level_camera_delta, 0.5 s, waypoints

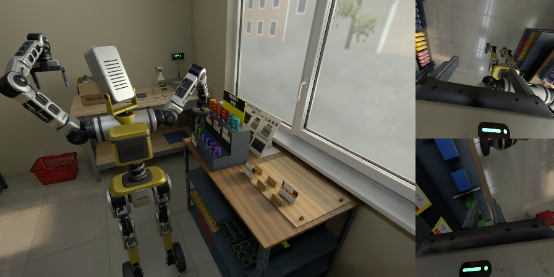R -70 664 1448, -19 97 -14, -92 -23 -31, 27. L -786 291 1110, 0 100 0, 91 0 42, 110. Base. Camera 874, 0 48 88, 100 0 0

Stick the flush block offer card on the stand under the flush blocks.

R560427414499489501500 L500500500 B500500500
